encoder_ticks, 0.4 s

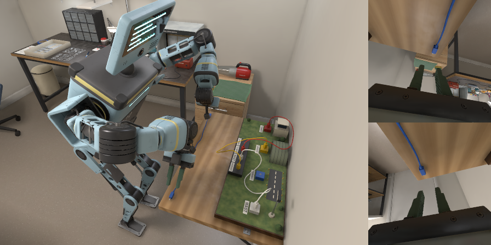R joints 144 29 -123 115 -87 105 -12, 447 -268 80, 1 -68 -74, 100 0 1, 27. L joints 148 27 -127 117 -83 101 -8, 433 265 80, -1 68 -74, -100 -3 -2, 27. Torso joints 372. Base. Camera 690 -740 792, -30 72 -62, 93 37 -2
3690,2378,649,3358,1055,3240,1911,27,3729,2352,607,3378,1101,3202,1952,27,372,0,0,2048

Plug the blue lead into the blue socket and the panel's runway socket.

3659,2359,632,3366,1038,3238,1940,27,3697,2343,583,3380,1074,3200,1958,27,372,0,0,2048
